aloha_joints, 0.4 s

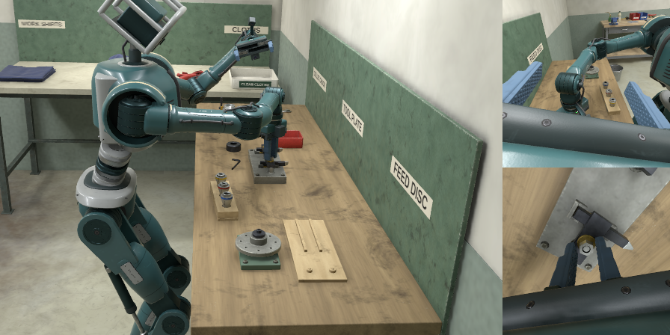R joints 84 -7 -86 66 -98 92 -63, 466 106 80, 0 -1 -100, 70 71 0, 25. L joints 48 54 -4 91 -37 90 -61, 412 270 399, -2 -100 -7, -96 4 -28, 110. Torso joints 387. Base. Camera 215 -1731 758, 9 93 -36, 100 -9 4
[0.845, 0.949, -0.073, 1.596, -0.652, 1.575, -1.061, 1.00, 1.465, -0.121, -1.500, 1.143, -1.706, 1.607, -1.107, 0.23, 0.387, 0.000, 0.000, 0.000]

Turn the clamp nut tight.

[0.844, 0.950, -0.073, 1.596, -0.652, 1.575, -1.061, 1.00, 1.478, -0.124, -1.518, 1.139, -1.687, 1.598, -2.021, 0.23, 0.387, 0.000, 0.000, 0.000]
